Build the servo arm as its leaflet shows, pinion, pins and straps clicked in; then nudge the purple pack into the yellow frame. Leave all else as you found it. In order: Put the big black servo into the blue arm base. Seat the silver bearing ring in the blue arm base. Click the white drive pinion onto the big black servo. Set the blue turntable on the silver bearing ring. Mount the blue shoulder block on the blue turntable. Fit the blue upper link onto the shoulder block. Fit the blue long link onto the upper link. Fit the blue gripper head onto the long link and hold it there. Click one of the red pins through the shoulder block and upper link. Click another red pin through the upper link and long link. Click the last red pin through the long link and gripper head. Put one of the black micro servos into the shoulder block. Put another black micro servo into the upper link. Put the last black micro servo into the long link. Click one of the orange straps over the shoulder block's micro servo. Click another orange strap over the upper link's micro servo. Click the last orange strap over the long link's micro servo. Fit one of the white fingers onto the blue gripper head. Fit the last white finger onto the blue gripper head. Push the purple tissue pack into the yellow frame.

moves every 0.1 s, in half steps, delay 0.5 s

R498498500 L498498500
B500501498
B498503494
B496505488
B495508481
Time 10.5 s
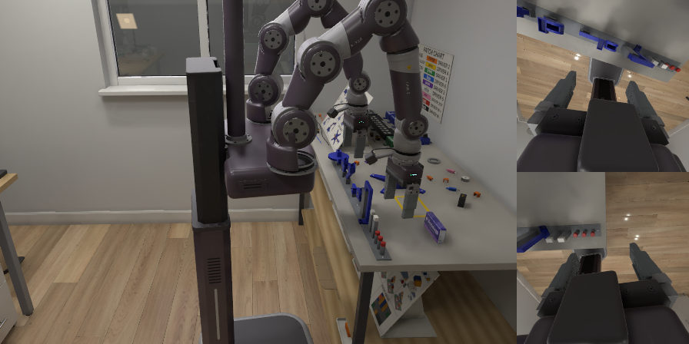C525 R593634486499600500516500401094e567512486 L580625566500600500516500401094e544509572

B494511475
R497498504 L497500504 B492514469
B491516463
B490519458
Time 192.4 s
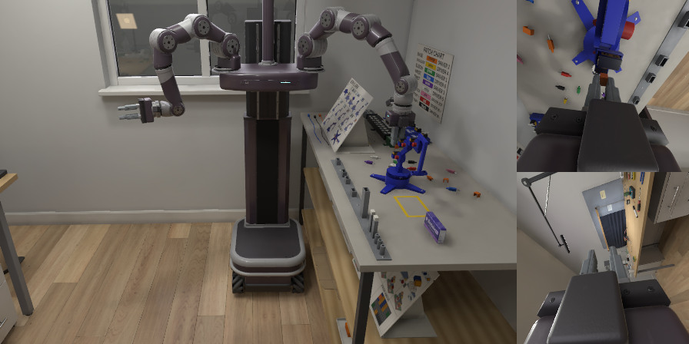C525 R358616650406501466503600494026e408548665 L635641618499600503400499497013e603536657

L500508508472500500500
L501508510476500501500
L502508506486500499500
L500504502496500500500
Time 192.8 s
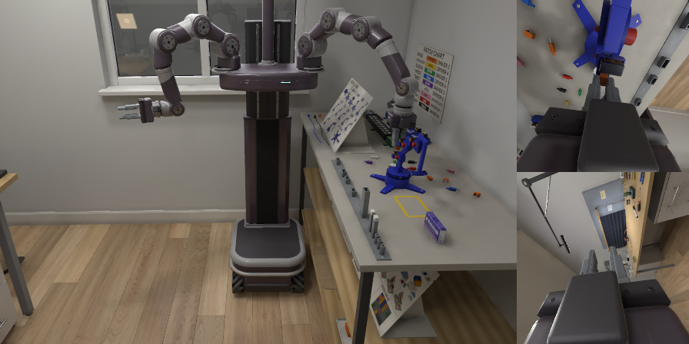C525 R358616650406501466503600494026e408548665 L635642618500600501400500497013e603536658

L498502498
L500500496502500500500
L500500496510500501500
L500500500518500501500
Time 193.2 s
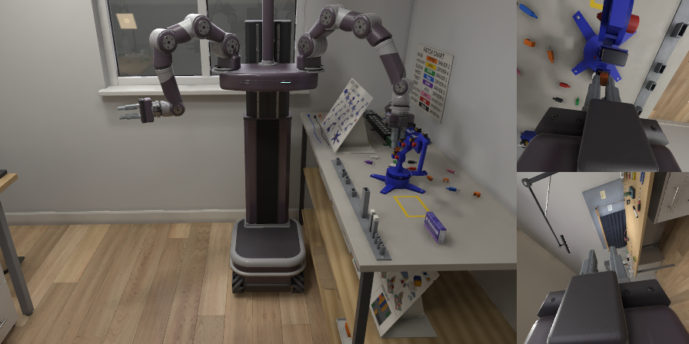C525 R358616650406500466503600494026e408548665 L635644619499598482400499497013e605535663

L502500502522500499500
L502502500520500499500
L500502502516500499500
L500502504512500501500
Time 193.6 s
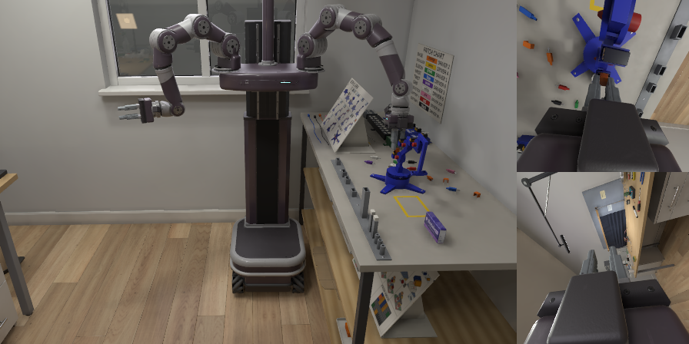C525 R358616650406501466503600494026e408548665 L635645618499599483400499497013e605536661

hold
hold
hold
L500502502
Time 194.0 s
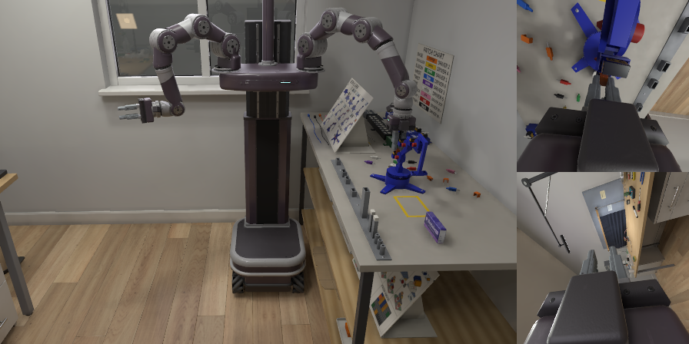C525 R358616650406501466503600494026e408548665 L635645618499600497400499497013e604539657

L500506502
L500506502
hold
L500498502
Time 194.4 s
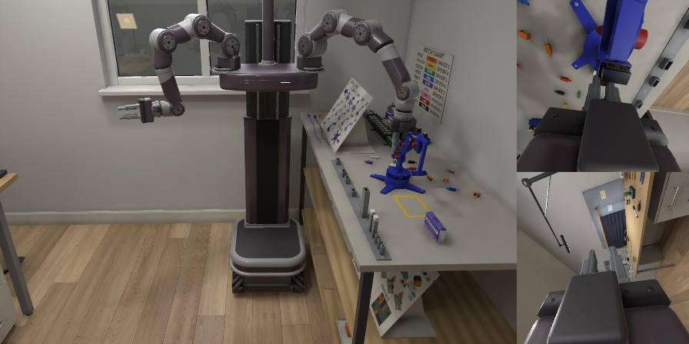C525 R358616650406500466503600494026e408548665 L635645618498600502400499497013e604540656

hold
hold
hold
hold
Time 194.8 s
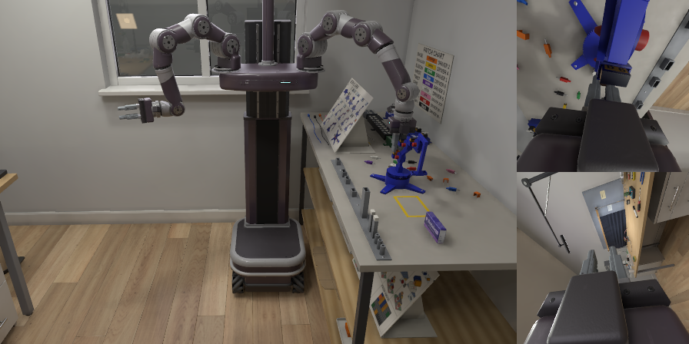C525 R358616650406501466503600494026e408548665 L635647618498600503400499497013e604541656

hold
L500498502500500500510
L500498502500500500508
hold
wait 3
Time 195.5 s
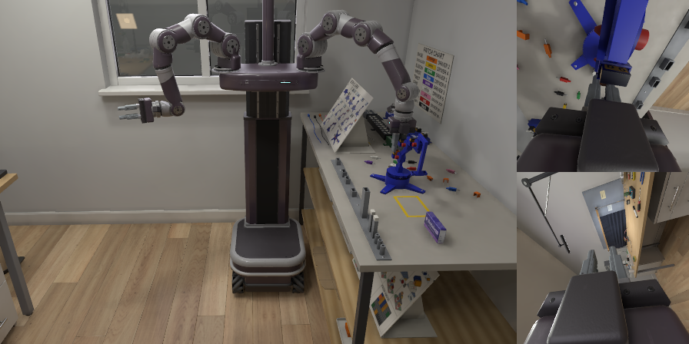C525 R358616650406501466503600494026e408548665 L635646618498600502400499497013e604541656

L500490502
L500484504502502500500
L500486508506502498500
L501492510508500498500
L502496508
hold
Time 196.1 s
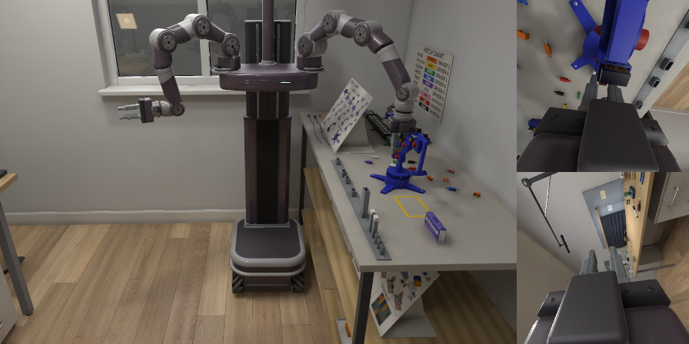C525 R358616650406500466503600494026e408548665 L635646618498600503400499497021e604540656

hold
hold
L500498502500500500479
hold
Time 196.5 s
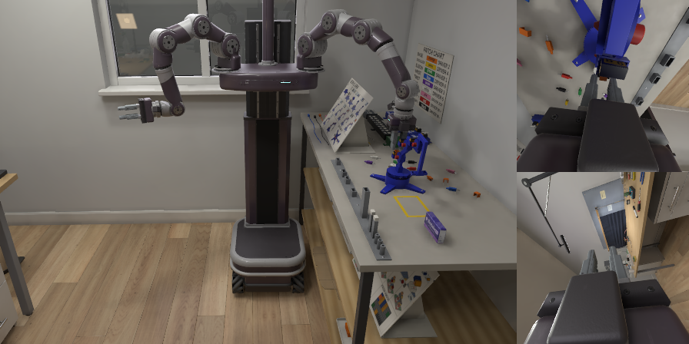C525 R358616650406501466503600494026e408548665 L635644620499600507400499498021e604539655

hold
hold
hold
hold
L500502502
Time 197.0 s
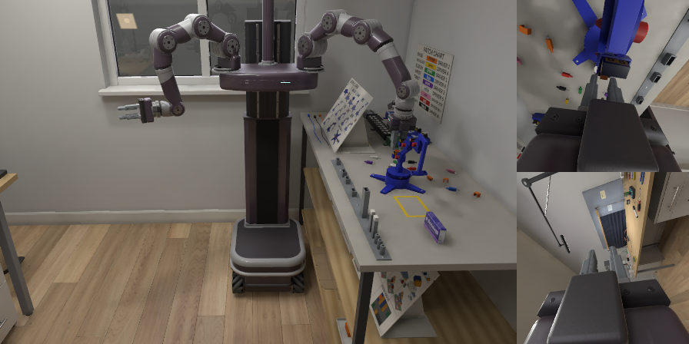C525 R358616650406500466503600494026e408548665 L635644620499600507400499497013e604539656

L500506502
L500510504
L500510504
L498510504
L498514504
L500516504
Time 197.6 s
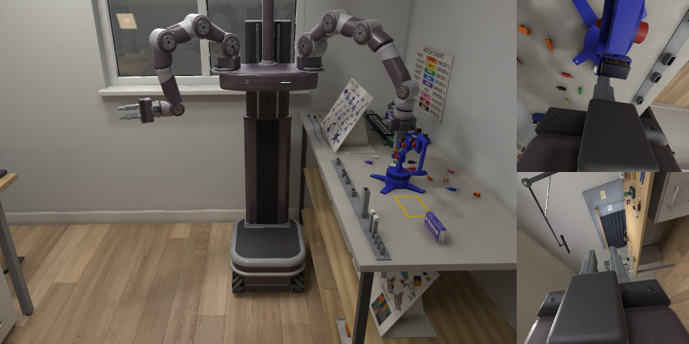C525 R358616650406501466503600494026e408548665 L635645620499600507400499497000e604540655

L502516502
hold
hold
hold
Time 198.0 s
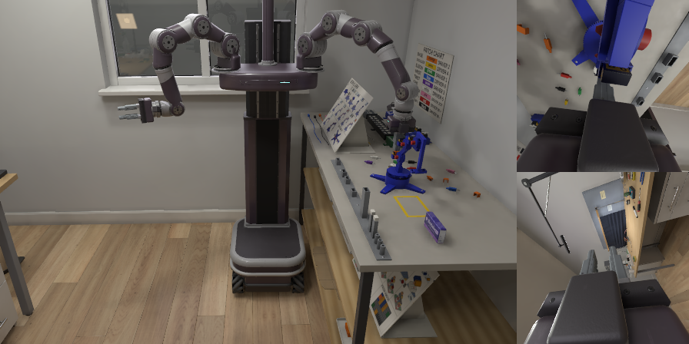C525 R358616650406501466503600494026e408548665 L635646620499600507400499497000e604541655

L502488502500496502534
L507466510500490500500
L524470545500480498500
L536488582498472500500
L543500599498468500500
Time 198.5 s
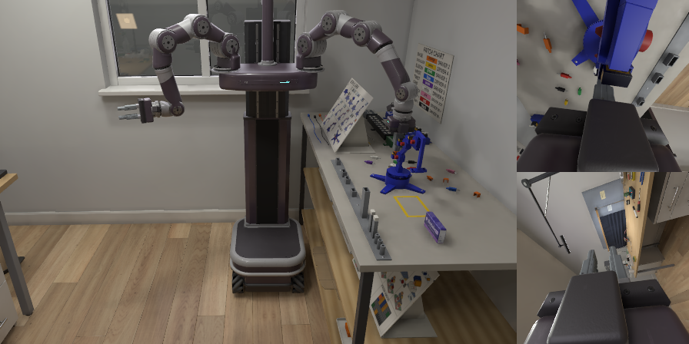C525 R358616650406501466503600494026e408548665 L635646621499600506400500498000e604541655

L544502601500466498500
L545502599500466498500
L545500597500466498500
L547496597500466498500
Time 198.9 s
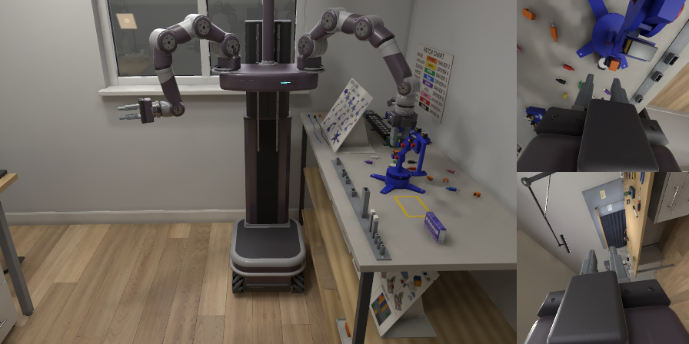C525 R358616650406501466503600494026e408548665 L640642630499600505401499483034e607535662

L547494599498466498500
L547494599498466498500
L545494599500468498500
L545494597500468498500
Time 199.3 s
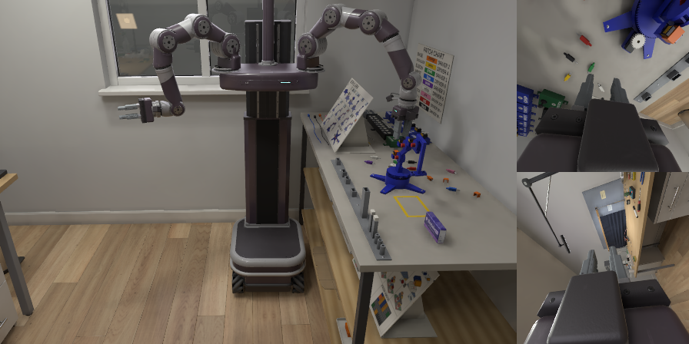C525 R358616650406500466503600494026e408548665 L649642649498600504408500461034e612532671

L543494593500468498500
L536494576500474498500
L525496555502482498500
L514498529502490498500
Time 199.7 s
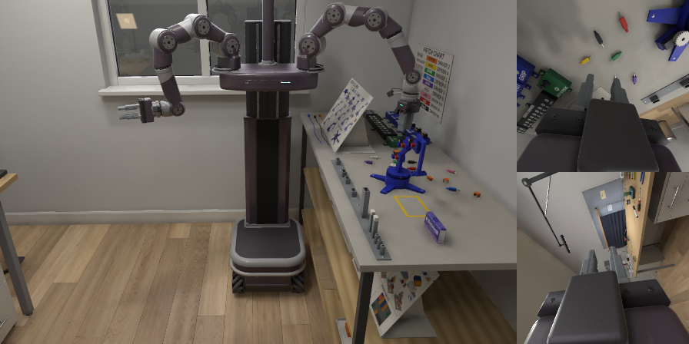C525 R358616650406500466503600494026e408548665 L659642670498600502421500439034e619530684

L506498508
hold
hold
hold
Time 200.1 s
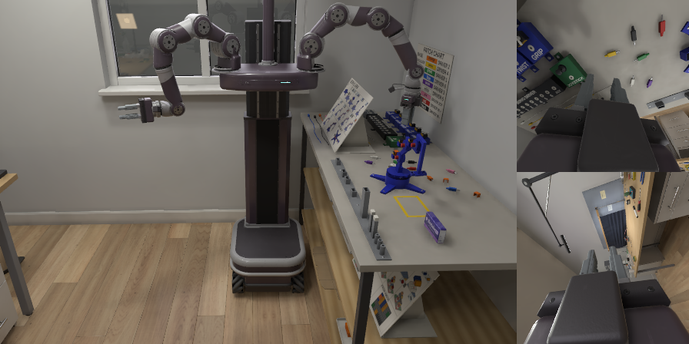C525 R358616650406500466503600494026e408548665 L668641688499600501436500423034e623530696

hold
hold
hold
hold
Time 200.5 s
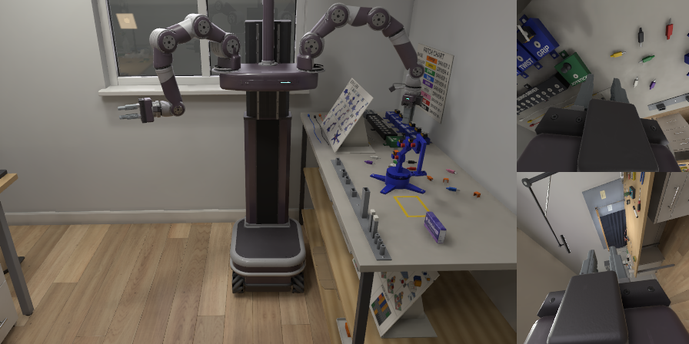C525 R358616650406500466503600494026e408548665 L669640691500600501438501422034e624531698

L498498500 B502500500
B509500500
L500500498 B518501500
B527501500
B536501500
B544501499
B550501499
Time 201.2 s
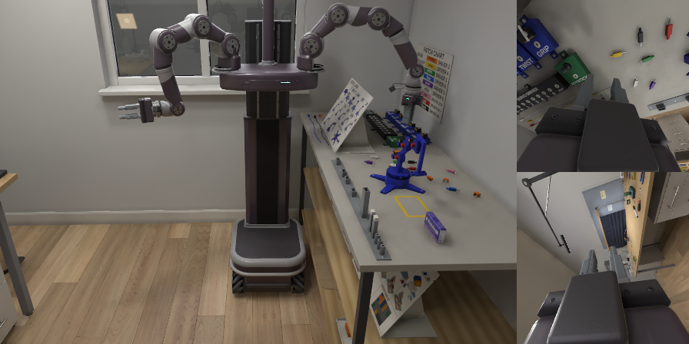C525 R358616649406500466503600493026e408548663 L669640690500600501438501422034e624531697

B555502500
B561502500
B565502499
B567502499
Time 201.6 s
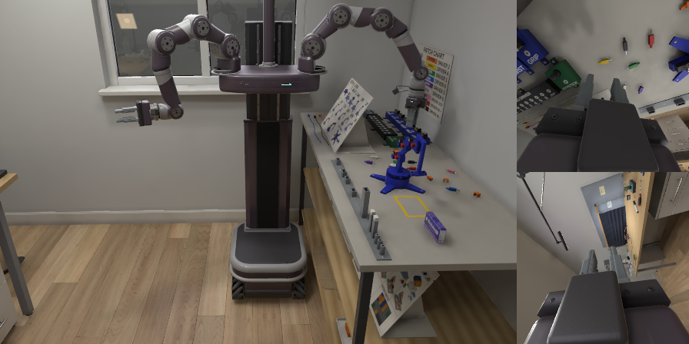C525 R359616634406500466503600494026e408548648 L669641673500600501438501422034e624531681

B567502500
B566502500
B564502499
B562502499
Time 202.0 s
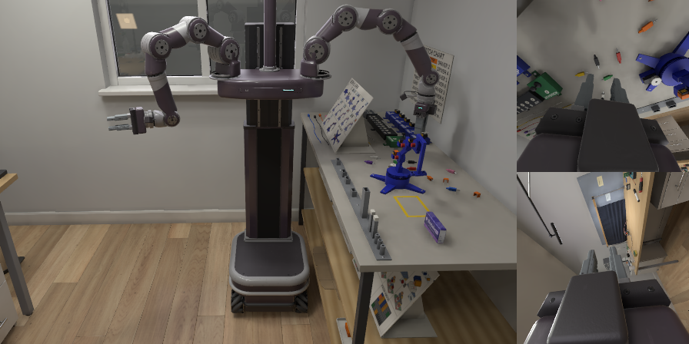C525 R359616611406500466503600493026e409548629 L670640651500600501438501422034e625531662

B557502500
B551501500
B545501500
B537501500
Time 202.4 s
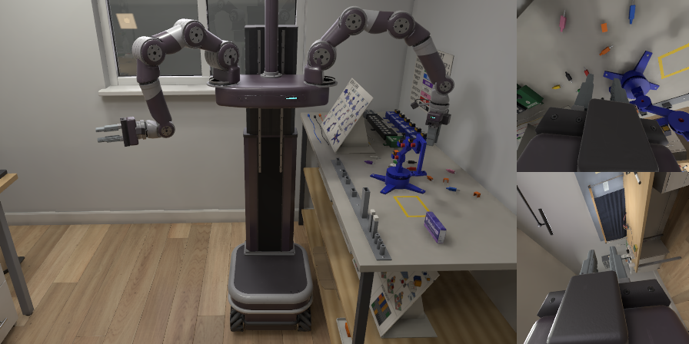C525 R360616581406501466503600494026e410548600 L671641620500600502438501422034e626531632

B528501499
B520501499
B511500500
hold
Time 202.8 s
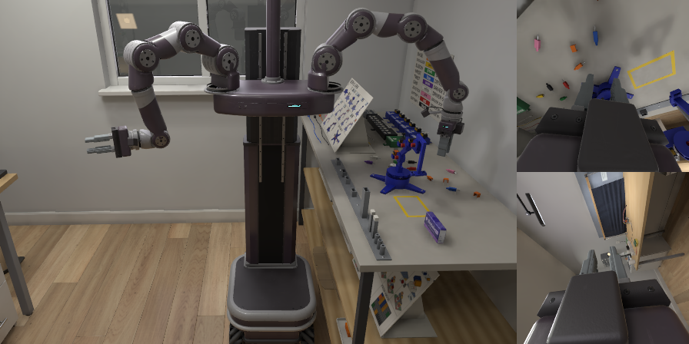C525 R361616556406500466503600494026e410548574 L671641595500600502438501422034e626531606

hold
hold
hold
hold
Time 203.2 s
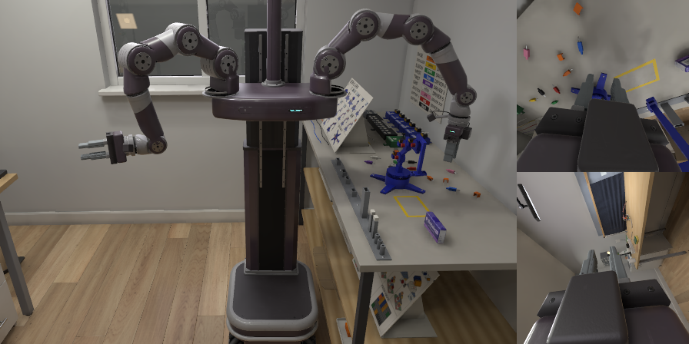C525 R361616545406500467503600494026e410548561 L672641584500600502437501422034e627531593

hold
hold
hold
L509514522500494500500
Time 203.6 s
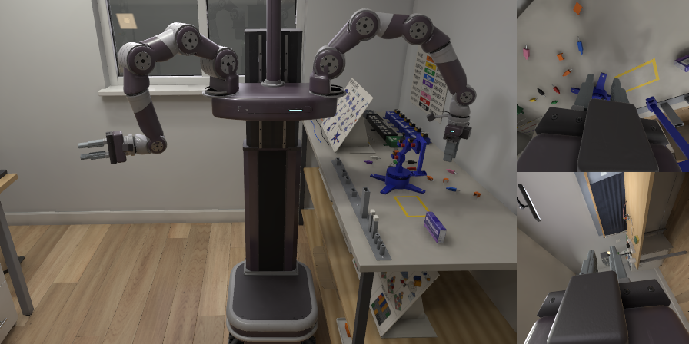C525 R361616546406500467503600493026e410548560 L671640584500600501437501422034e627531592

L520530543500486500500
L527542559498480498500
L533550570498476498500
L534554576498474498500
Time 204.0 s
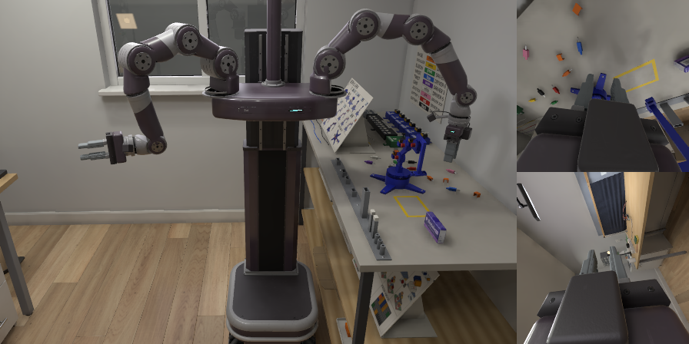C525 R361616545406500467503600494026e410548560 L671641584500600501437501422034e627531592

L534554576500472498500
L534552574500474498500
L531552570500476498500
L522548549500482498500
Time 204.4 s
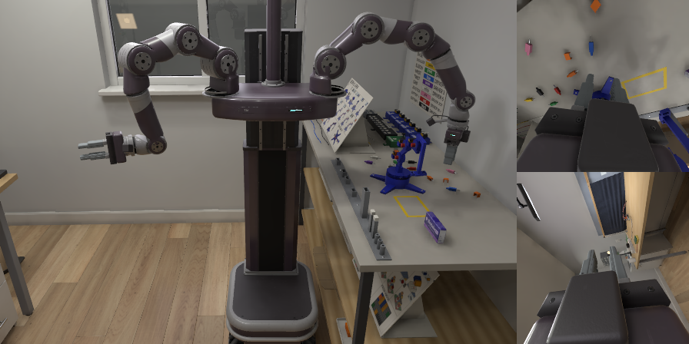C525 R361616545406500466503600494026e410548560 L676648594500600501447500415034e630537597

L511540525500490498500
L504522508
L500506502
hold
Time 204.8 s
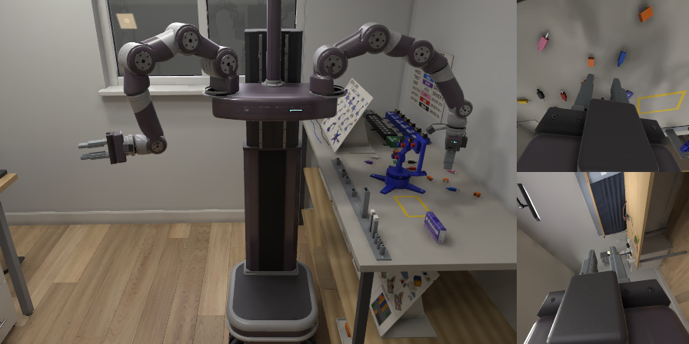C525 R361616546406500466503600494026e410548560 L684660610500600499465499406034e635551607

hold
L500518500500496498500
L500536500
L500538500500498500500
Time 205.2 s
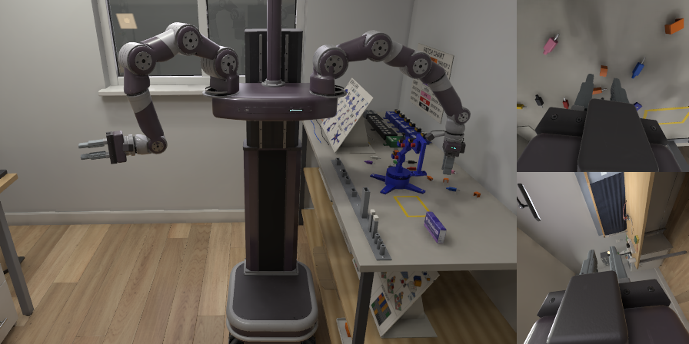C525 R361616546406500467503600494026e410548560 L686667615500600499471499404034e637562611

L500532500
L500518500
hold
hold
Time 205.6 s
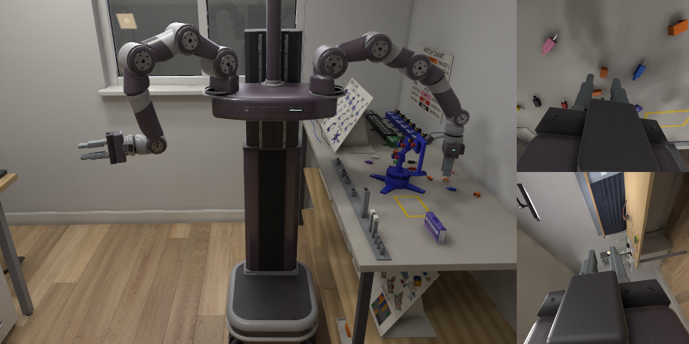C525 R361616546406500467503600494026e410548560 L686671615501600499473500404034e637565611

hold
L500498500500500500466
hold
hold
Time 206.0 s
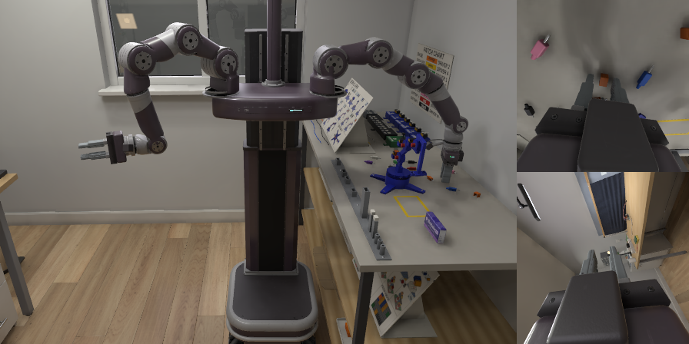C525 R361616546406500467503600494026e410548560 L687676615500600499473500404034e636570611

L498498500
hold
hold
L498474500500502500500
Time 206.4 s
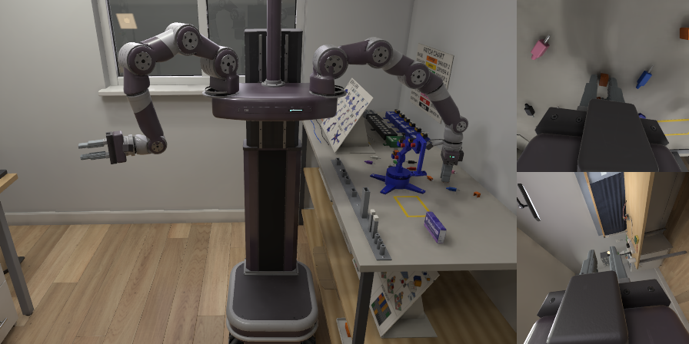C525 R361616546406500467503600494026e410548560 L687676615501600499473500404013e636570611

L498446500502508500500
L488422495504524500500
L474406491504540502500
L459402486506548504500
L445408485506550506500
L435416485504552506500
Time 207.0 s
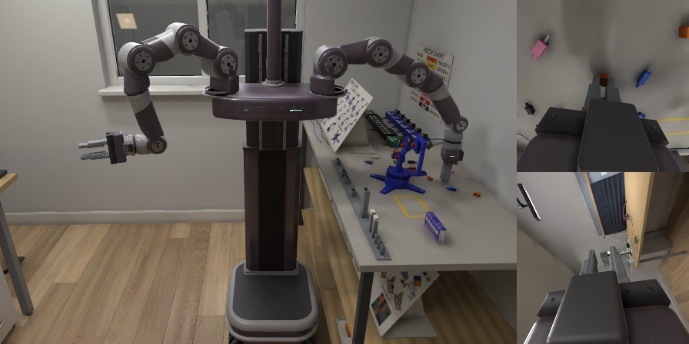C525 R361616546406500467503600494026e410548560 L686674615501600499473500404013e636568611

L425422486504552506500
L418428488504552506500
L417430488504552508500
L415432488502552508500
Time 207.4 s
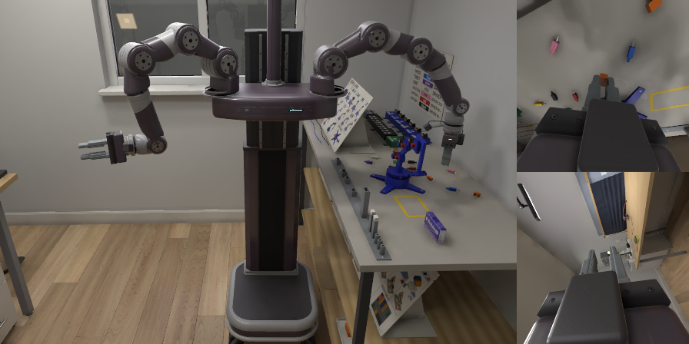C525 R361616546406500467503600494026e410548560 L682655613501600503448503414013e634547609

L413436488500552508500
L408446489500552508500
L412460490500550506500
L432486495500536506500
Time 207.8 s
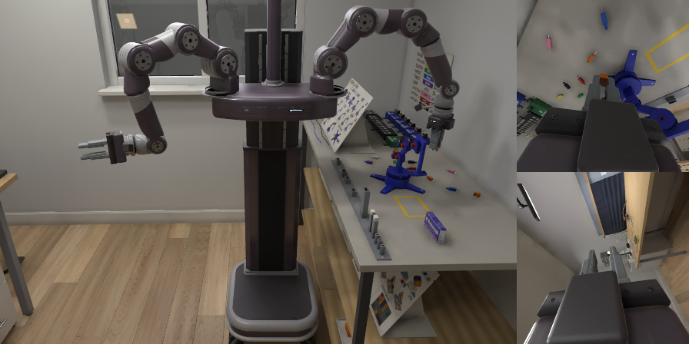C525 R361616546406500467503600494026e411548560 L666638610501600506419504441013e624525606

L456510498500522504500
L480514499498512502500
hold
L500500502500500502500
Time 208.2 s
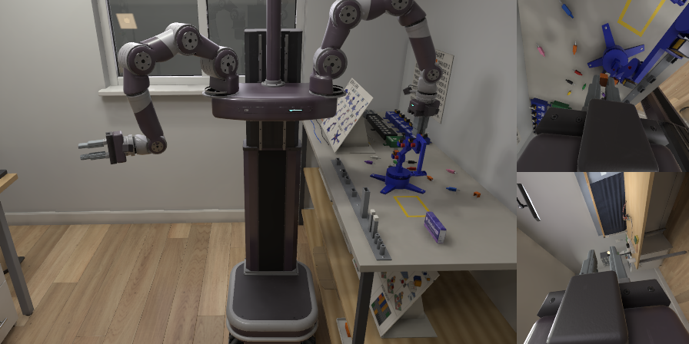C525 R361616546406501467503600494026e410548560 L647624607500600507403501477013e609509604

L500498502
L500498500
L500500500498500498500
L498504500486502495500
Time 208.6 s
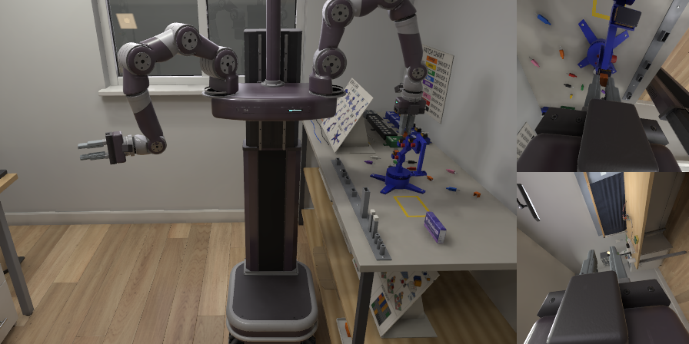C525 R361616545406501467503600494026e410548560 L636624606499600507400499497013e604505604

L496508502476502493500
L494510506474500493500
L494510506478500497500
L498508502486500499500
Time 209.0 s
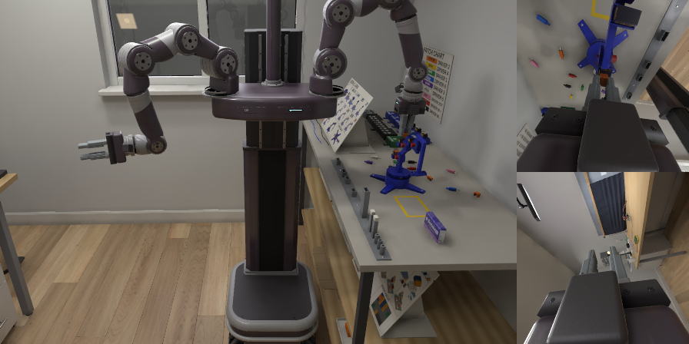C525 R360616546406501467503600494026e410548560 L636624607498600507400499497013e604505604

L500506500
L500502496
L500500494502500500500
L500502496510500500500
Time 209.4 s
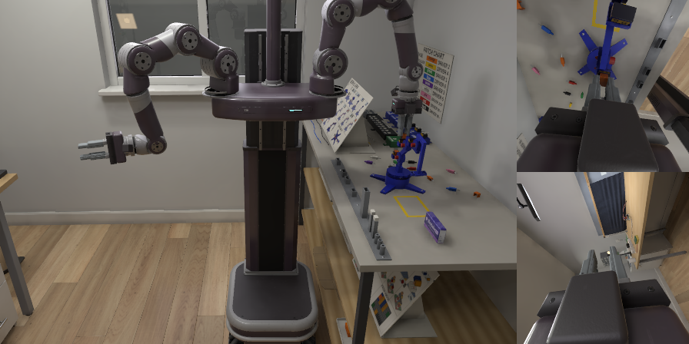C525 R361616546406500467503600494026e410548560 L635626607503600493400503497013e604506609

L500502498518500501500
L500500498522500501500
L500502498522500499500
L502504500518500499500
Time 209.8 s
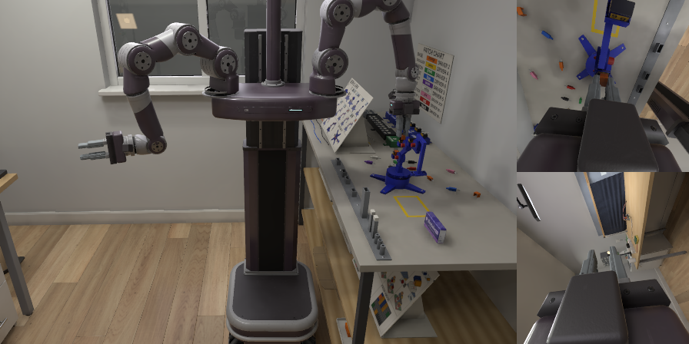C525 R361616546406500467503600494026e410548560 L635627607503599487400503497013e604507610

L502504502512500501500
hold
hold
hold
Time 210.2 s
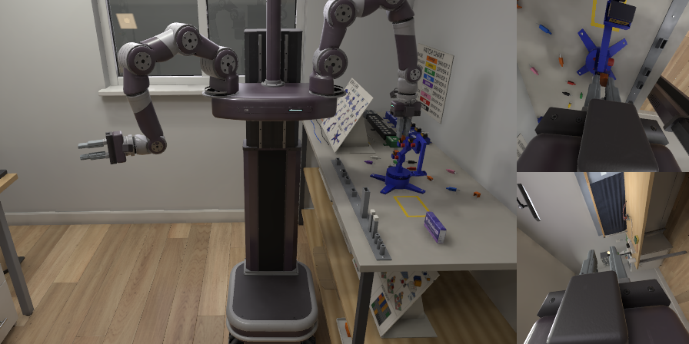C525 R361616546406500467503600494026e410548560 L635628606503600500400503497013e607506605

L500500502
L500504502
L500506502
hold
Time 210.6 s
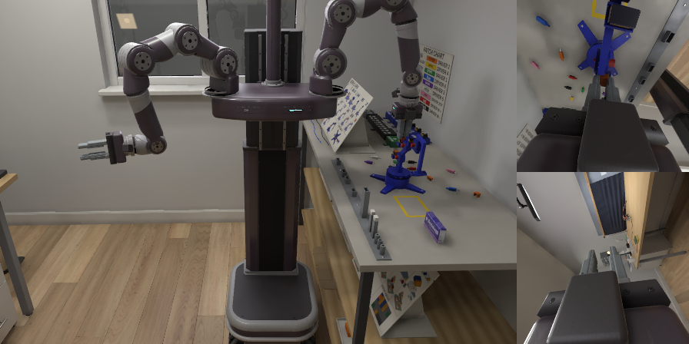C525 R361616545406501467503600494026e410548560 L635628606503600508400503497013e607507603

hold
L500500500500500500510
L500500500500500500508
hold
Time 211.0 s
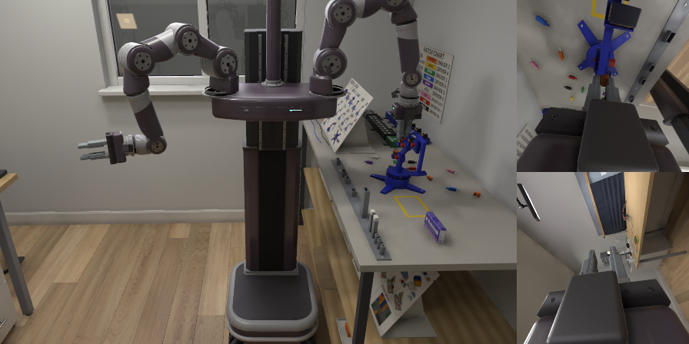C525 R360616546406500467503600494026e410548560 L635629607503600508400503497013e607508603

hold
hold
hold
L500490502502500500500
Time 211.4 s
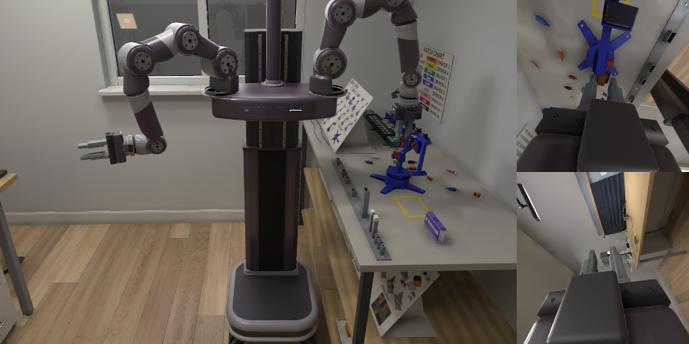C525 R360616546406501467503600494026e410548560 L635629607503600508400503497022e607508603

L500482504506500500500
L500486506508500500500
L502494508510500500500
L502498506508500500500
hold
L500500502
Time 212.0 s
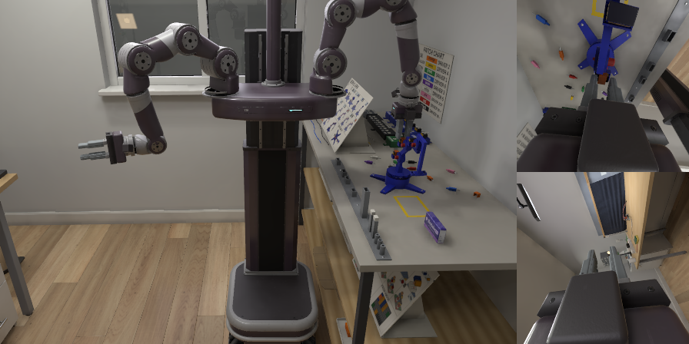C525 R361616546406500467503600494026e410548560 L635628607503600509400503497021e606507603

hold
L500500500500500500479
hold
hold
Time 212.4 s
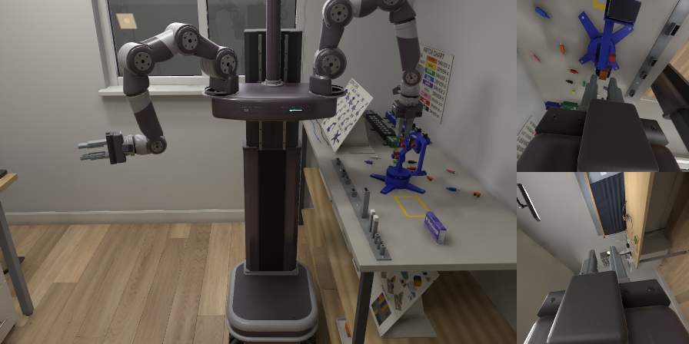C525 R361616545406501467503600494026e410548560 L635626608503599515400503497021e604507602

hold
hold
hold
L500502502
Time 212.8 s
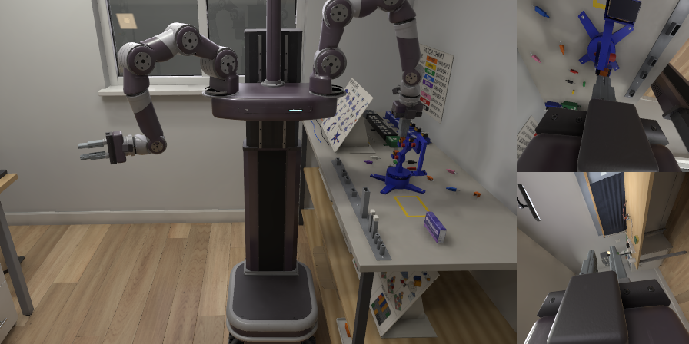C525 R361616546406500467503600494026e410548560 L635627608503599515400503497000e604507602

L500506502
L502510502
L502510502
L500512502
L500516502
L500520502
L502524502
